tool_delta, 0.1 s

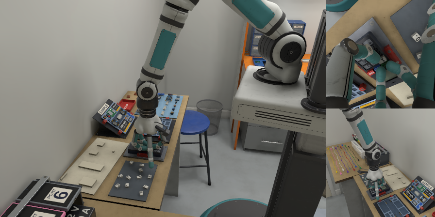R -56 600 796, 0 100 0, -98 0 20, 17, tips 0 -15 133, 105 -34 136, 11 14 134, -9 14 133, -100 -33 139. Base. Camera 637, 0 47 88, 100 0 0

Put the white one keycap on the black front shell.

R500496495500500500499t500501500i503499498m501501501r500499500l495498496 B500500500
